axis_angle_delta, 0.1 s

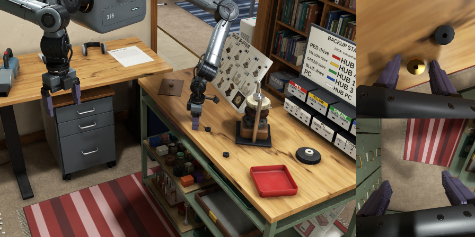R 300 -463 394, 0 0 -100, 0 100 0, 94. L 323 215 14, 0 -1 -100, 56 -83 0, 54. Base. Camera 1325 -1101 1099, -54 64 -54, 75 66 3

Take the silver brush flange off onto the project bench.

left position: 0.1 0.1 1.2; gripper: 7.2
